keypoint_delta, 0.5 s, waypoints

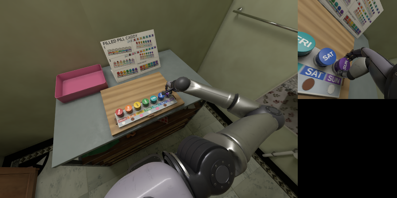R 129 516 416, 0 100 0, -14 0 99, 35, tips 12 14 104, 21 62 105, 4 62 105, -8 37 46. Base. Head -26 55. Camera 592, 0 82 57, 100 0 0

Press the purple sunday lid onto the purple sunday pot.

R501502500502499483498499515t500490500i500510500m500510500r500499502 B500500500
